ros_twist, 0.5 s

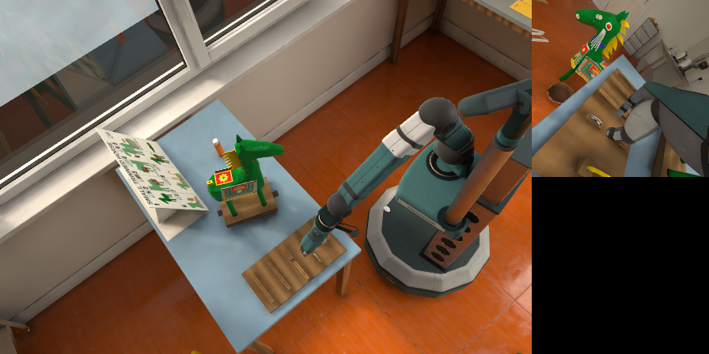R 226 541 792, 9 -2 -100, 19 98 -1, 15, tips 15 25 125, 15 68 126, 6 43 74. Base. Camera -79 828 2108, 41 -26 -88, -73 -67 -14

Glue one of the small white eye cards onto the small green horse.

twist: {linear: {x: 0.001, y: 0.000, z: -0.003}, angular: {x: 0.00, y: 0.00, z: 0.00}}
gripper: {position: 0.000}
thumb: {thumb_x: 0.000, thumb_y: 0.001, thumb_z: -0.001}
index: {index_x: 0.001, index_y: -0.007, index_z: -0.001}
middle: {middle_x: 0.000, middle_y: 0.000, middle_z: 0.001}
cmd_vel: {linear: {x: 0.000, y: 0.000}, angular: {z: 0.000}}
